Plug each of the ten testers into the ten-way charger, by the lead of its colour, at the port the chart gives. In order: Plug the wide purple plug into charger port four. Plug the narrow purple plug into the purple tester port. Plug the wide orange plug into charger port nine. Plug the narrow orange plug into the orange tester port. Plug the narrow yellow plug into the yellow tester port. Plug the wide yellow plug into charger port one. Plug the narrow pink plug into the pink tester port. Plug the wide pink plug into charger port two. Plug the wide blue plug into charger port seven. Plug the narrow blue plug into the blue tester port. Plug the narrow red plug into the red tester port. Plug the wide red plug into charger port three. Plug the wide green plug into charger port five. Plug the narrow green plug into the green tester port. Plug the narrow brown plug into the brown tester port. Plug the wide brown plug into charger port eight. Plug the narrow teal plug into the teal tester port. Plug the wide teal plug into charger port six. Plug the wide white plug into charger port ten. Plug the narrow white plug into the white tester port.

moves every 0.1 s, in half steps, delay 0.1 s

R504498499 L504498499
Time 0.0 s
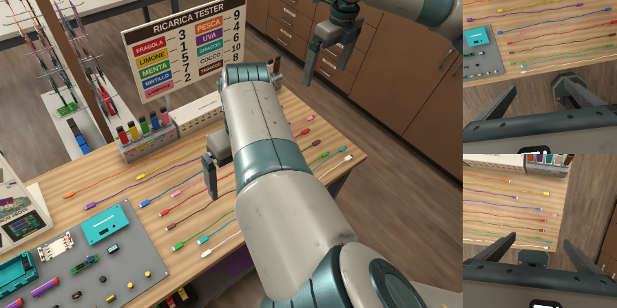C553 R569650432500600500584500554128e651602414 L505647338500600500584500554128e521564255

B502503500
B508509501
B517519502
L494502500 B525529502
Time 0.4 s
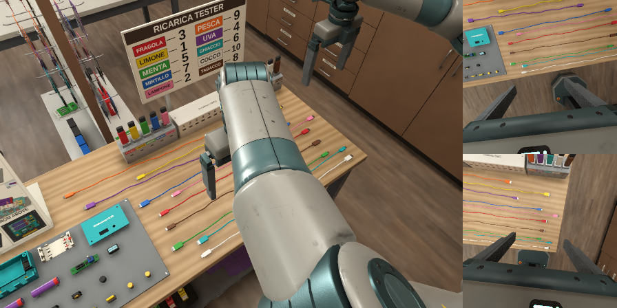C553 R567649432500600500584500554128e648602414 L503646338500600500584500554128e519564255

B532537503
B538543504
B542548504
B543551504
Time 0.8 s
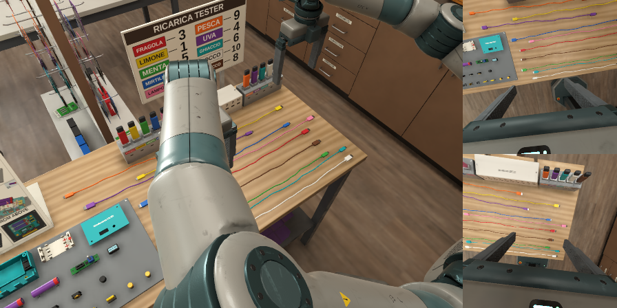C553 R544650435500600500583500555128e628602416 L480647340500600500583500555128e501565257

B544551504
B543549504
B540546504
B534541504
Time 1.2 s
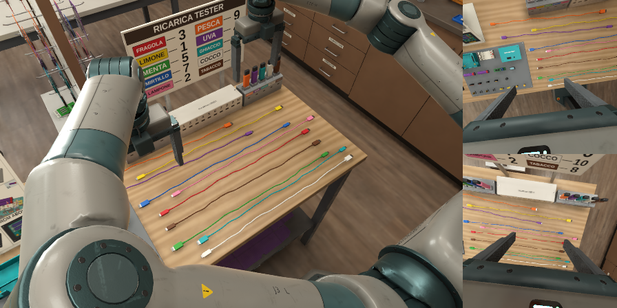C553 R515650437500600500583500556128e600602420 L452647341500600500583500556128e474565258

B528533503
B521524502
B513515501
hold
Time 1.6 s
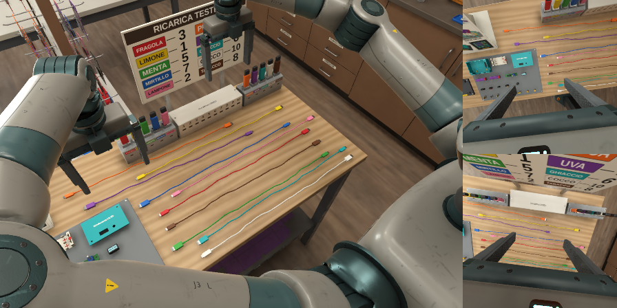C553 R497650438501600500582500557128e581602422 L435647341501600500582500557128e456564259

hold
hold
hold
hold
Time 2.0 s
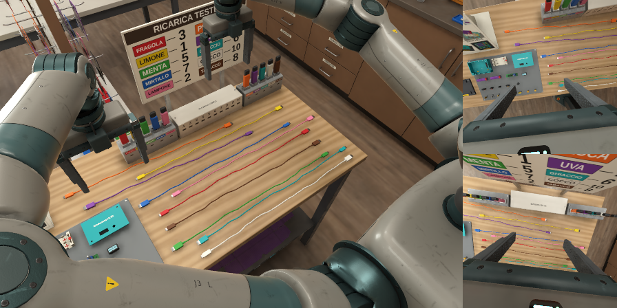C553 R498649438500600500583500556128e579602423 L436646342500600500582500557128e454564259

hold
hold
hold
hold
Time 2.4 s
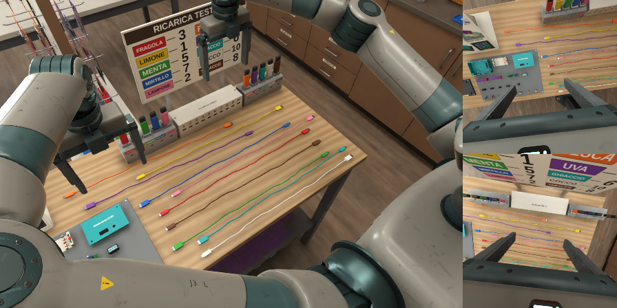C553 R496650438501600500582500557128e578602422 L434647342500600500582500557128e453565259

hold
hold
hold
R504496499 L503496500
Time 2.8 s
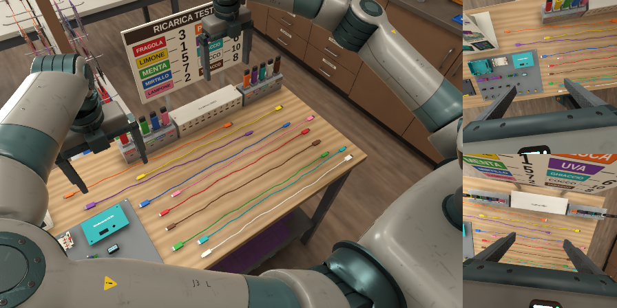C553 R497649438500600500582500557128e578602422 L435647342500600500582500557128e453564259

R506486500e494490497 L504484499e499488507
R506468500e494472497 L506466500e499472507
R504448499e491454494 L504446499e499454507
R504432499e490442493 L504434499e499444507
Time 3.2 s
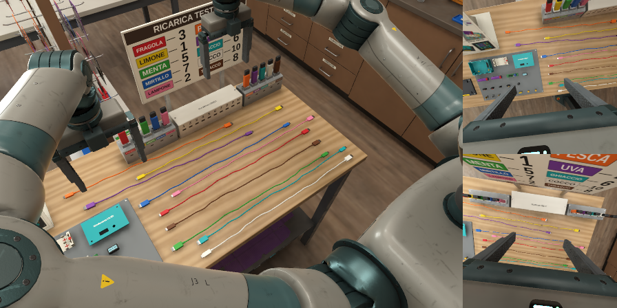C553 R497647438500600500582500557128e578601422 L435644342500600500582500557128e454563259

R503428497e490438493 L504428499e500440508
R504432499e491440494 L503432500e500440508
R504440499e493444496 L503440500e497444509
R506456500e494454500 L503454500e494450509
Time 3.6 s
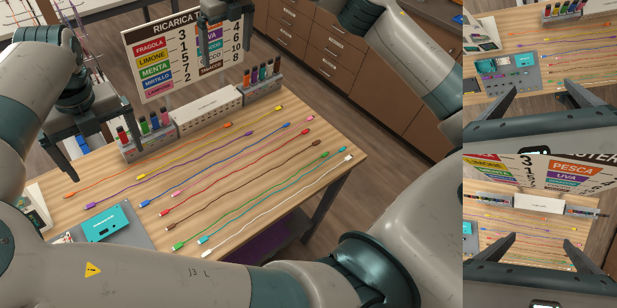C553 R496637438500600500582500557128e578591422 L435634342500600500582500557128e454554259

hold
hold
hold
hold
